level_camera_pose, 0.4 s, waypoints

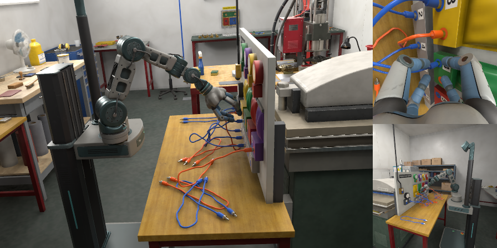R 175 528 1447, 69 73 -4, 47 -48 -74, 42, tips 0 -28 158, 33 0 158, 0 33 158, -28 0 158. Base. Camera 1522, -3 36 93, 100 7 0
R544632612569573496547452426042t500500500i500500500m500500500r500500500 B500500500

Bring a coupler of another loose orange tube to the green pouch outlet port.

R527628611555583488530467411051t500493499i502500499m500502499r493500499
